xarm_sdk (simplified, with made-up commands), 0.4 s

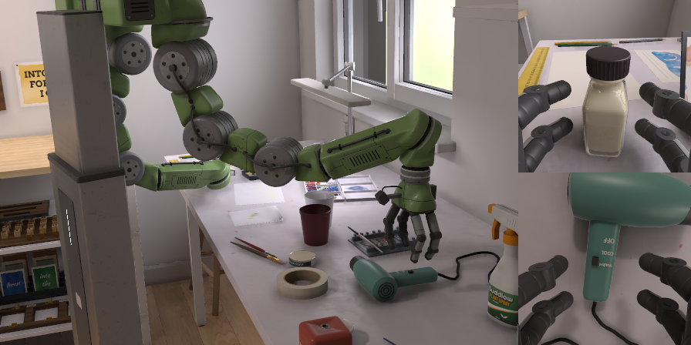R 389 -593 94, -5 2 -100, 10 99 1, 60, tips 18 -38 147, 18 37 147, -18 38 146, -18 -38 146. L 444 430 43, 43 88 -17, 90 -44 0, 57, tips 19 37 146, 18 -37 146, -18 -37 146, -18 37 147. Base. Camera -527 -1574 649, 48 84 -27, 86 -51 -5
right.set_servo_cartesian([389.1, -593.3, 93.7, 179.2, -3.0, 174.1])
right.set_gripper_position(402)
right.move_thumb(18.3, -38.3, 146.7)
right.move_index(18.4, 37.4, 146.6)
right.move_middle(-18.4, 37.7, 146.3)
right.move_ring(-18.4, -37.8, 146.4)
left.set_servo_cartesian([443.9, 430.2, 42.9, 179.8, -79.9, 64.0])
left.set_gripper_position(387)
left.move_thumb(18.6, 36.8, 146.4)
left.move_index(18.4, -36.6, 146.5)
left.move_middle(-18.4, -37.0, 146.1)
left.move_ring(-18.4, 36.8, 146.6)
base.move(0.0, 0.0, 0.0)

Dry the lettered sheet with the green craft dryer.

right.set_servo_cartesian([379.1, -596.2, 85.7, 180.0, -0.1, 165.3])
right.set_gripper_position(406)
right.move_thumb(18.2, -38.4, 146.8)
right.move_index(18.4, 37.8, 146.7)
right.move_middle(-18.4, 38.0, 146.3)
right.move_ring(-18.4, -38.4, 146.5)
left.set_servo_cartesian([443.9, 430.4, 42.6, 179.9, -79.9, 63.9])
left.set_gripper_position(390)
left.move_thumb(18.6, 37.3, 147.1)
left.move_index(18.4, -36.7, 146.4)
left.move_middle(-18.4, -37.3, 146.1)
left.move_ring(-18.4, 37.3, 146.6)
base.move(-0.2, -0.2, 0.0)
